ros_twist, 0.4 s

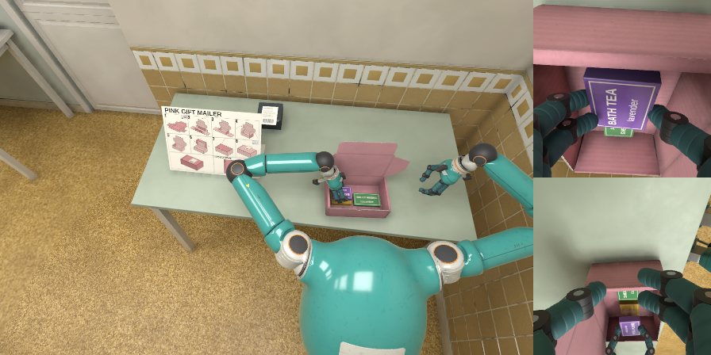R 401 -242 173, 5 35 -94, -100 2 -5, 28, tips 0 -23 145, 12 22 147, -12 22 147. L 402 43 77, 1 -44 -90, 100 3 -1, 46, tips 0 32 145, 12 -34 147, -12 -29 147. Base. Camera -196 262 1174, 50 7 -86, 9 -100 -3

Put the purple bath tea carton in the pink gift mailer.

right_twist: {linear: {x: 0.000, y: 0.000, z: 0.000}, angular: {x: 0.00, y: 0.00, z: 0.00}}
right_gripper: {position: 0.028}
right_thumb: {thumb_x: 0.000, thumb_y: 0.000, thumb_z: 0.000}
right_index: {index_x: 0.000, index_y: 0.000, index_z: 0.000}
right_middle: {middle_x: 0.000, middle_y: 0.000, middle_z: 0.000}
left_twist: {linear: {x: -0.001, y: -0.001, z: -0.070}, angular: {x: 0.00, y: 0.00, z: 0.00}}
left_gripper: {position: 0.031}
left_thumb: {thumb_x: 0.000, thumb_y: 0.000, thumb_z: 0.000}
left_index: {index_x: 0.000, index_y: 0.000, index_z: 0.000}
left_middle: {middle_x: 0.000, middle_y: 0.000, middle_z: 0.000}
cmd_vel: {linear: {x: 0.000, y: 0.000}, angular: {z: 0.000}}
